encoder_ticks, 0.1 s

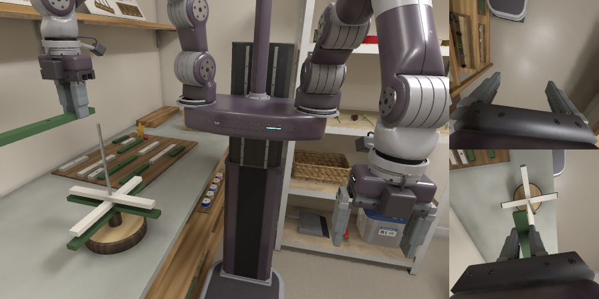R joints 30 8 20 100 0 54 -28, 373 -373 369, -1 0 -100, 4 100 0, 23. L joints 7 42 4 95 0 39 -7, 499 246 239, 0 0 -100, 0 100 0, 94. Torso joints 871. Base. Camera 867 81 531, -90 -19 -39, -22 98 2
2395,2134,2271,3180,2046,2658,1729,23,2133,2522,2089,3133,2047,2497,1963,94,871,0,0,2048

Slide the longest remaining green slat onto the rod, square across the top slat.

2406,2081,2287,3241,2046,2635,1718,0,2134,2520,2089,3135,2048,2496,1963,94,871,0,0,2048
